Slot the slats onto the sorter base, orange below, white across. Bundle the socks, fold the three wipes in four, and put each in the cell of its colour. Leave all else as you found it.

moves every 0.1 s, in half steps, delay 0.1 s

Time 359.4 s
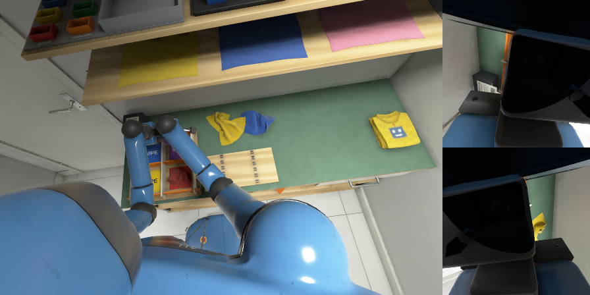C566 R422715359487594530492468595006e480679282 L401715357507595532509531405007e403689265

hold
hold
hold
hold
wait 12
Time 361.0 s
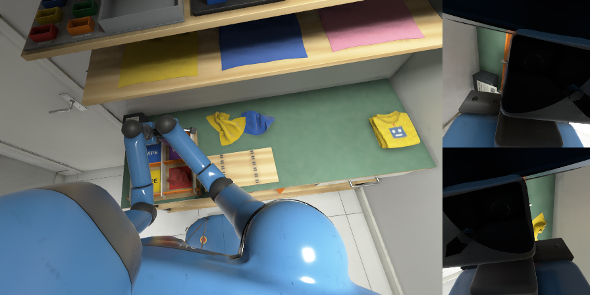C566 R422715359487594530492468595006e480679282 L401715357507595532509531405007e403689265

hold
hold
hold
hold
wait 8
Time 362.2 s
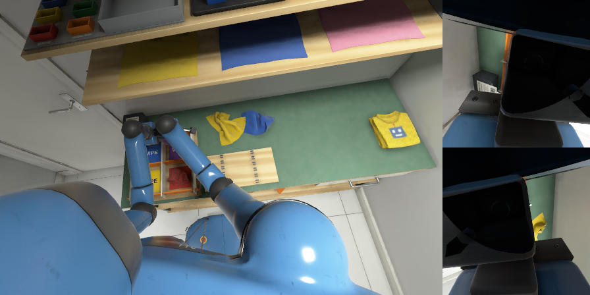C566 R422715359487594530492468595006e480679282 L401715357507595532509531405007e403689265

hold
hold
hold
hold
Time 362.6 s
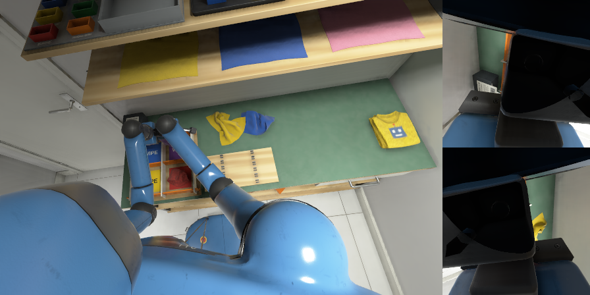C566 R422715359487594530492468595006e480679282 L401715357507595532509531405007e403689265

hold
hold
hold
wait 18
R499498508502500500500 L499498508502500500500
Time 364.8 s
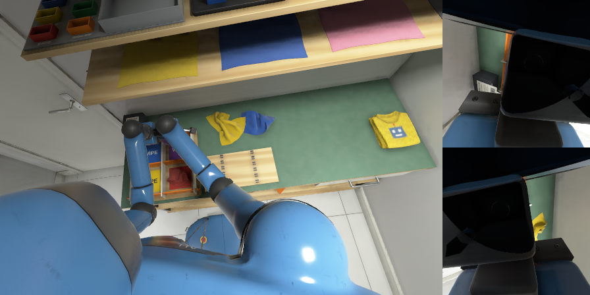C566 R422715359487594531492468594006e480679282 L401715357507594532509531405007e403689265

R497498518504500501500 L497498518504500501500
R496498528504500501500 L496498528506500501500
R494500538506500501500 L494498538508500501500
R493498547510498501500 L491498547508500501500
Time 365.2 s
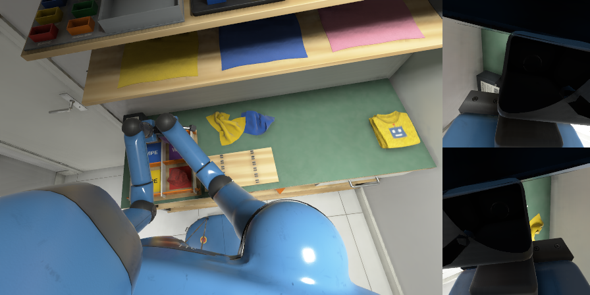C566 R421715365486593534492465593006e479677285 L401715363507593536509535407007e403688268

R494498552510498500500 L490496551510500501500
R494496554510500500500 L492496553512500500500
R492498553510500501500 L492500553512500500500
R494504554512500502500 L492504553512498502500
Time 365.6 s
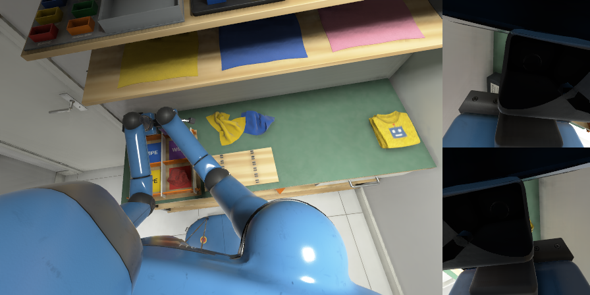C566 R419715377486591540491459591006e476672291 L399715375507590542509542410007e402685274

R494512552512500502500 L492510551512498502500
R495520548512500502500 L493518547512500502500
R498526542510500501500 L494526542510500501500
R498536526508500501500 L498536526506500501500
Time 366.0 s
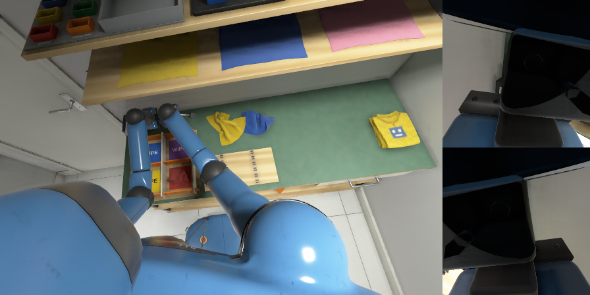C566 R418719388485587547492451587006e474667296 L397719386505587549509548413007e402682279

R501546508 L499544508504500501500
R501546490 L500546488
R504542474 L502544474
R505538464 L503538464
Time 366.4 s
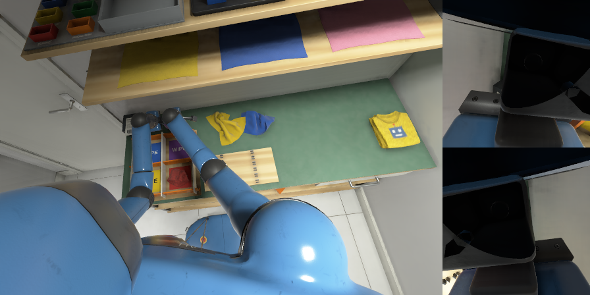C566 R418729387485586549492450586006e475669294 L397729385505586550509550414007e402684275

R506534458 L504534458
R505534456 L504532458
R504534458 L502532458
R504534460 L502534458
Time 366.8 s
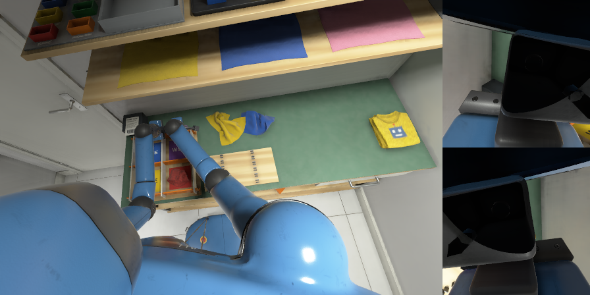C566 R419737377485586549492450586006e478675287 L398737374505586550508550414007e403688266

R504534460498500500500 L504536460
R504536458 L504534460
R504536458 L504536460498500500500
R506536460498500500500 L504534460
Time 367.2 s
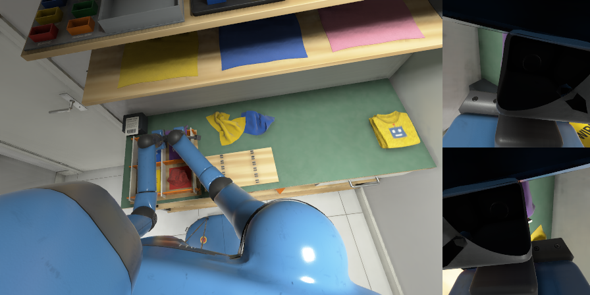C566 R420744369485586548492451587006e480680281 L399744367505587550509549413007e404691258

R504534460 L502532458498500500500
R505530456 L503530456
R505526454498500500500 L505528456498500500500
R504522458 L504522458
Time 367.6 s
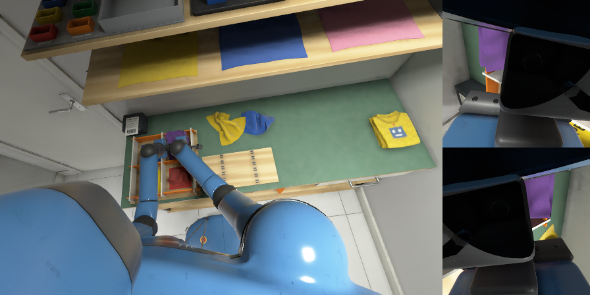C566 R421751359485587547492452587006e483684275 L400751357505587549509548413007e404693249

R504518462498500500500 L504516462498500500500
R504512472 L502512472
R503508482 L501508482
R501504490498500500500 L500504490
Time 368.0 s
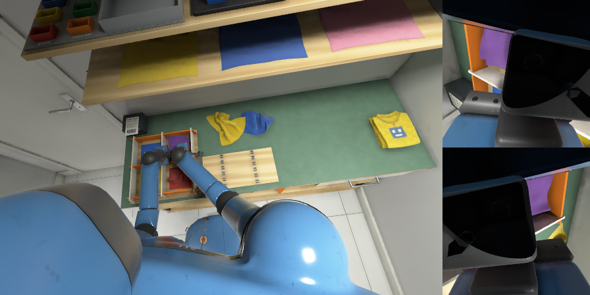C566 R422754353485588546492453588006e486686271 L401754350506588548509547412007e405694244

hold
L500500500
hold
hold
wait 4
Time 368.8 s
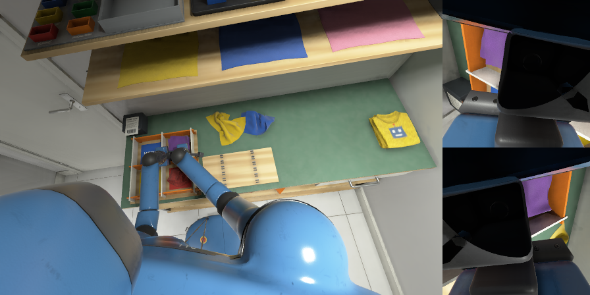C566 R422755352485588545492453588006e486686271 L401755350506588548509547412007e405694243

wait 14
R500500500500500500510 L500500500500500500510
R500500500500500500509 L500500500500500500509
hold
hold
hold
hold
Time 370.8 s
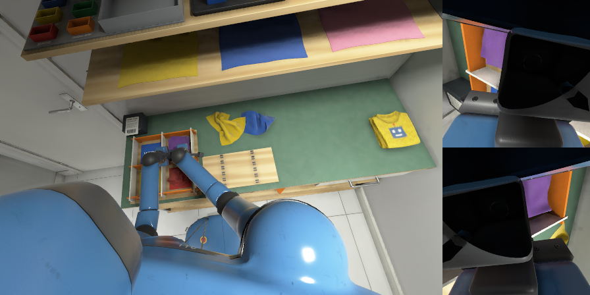C566 R422755353485588545492453588015e486686271 L401755351506588548509547412016e405694243

hold
hold
R501488494 L501488492
R502474486 L500474486
R503460478 L501458480
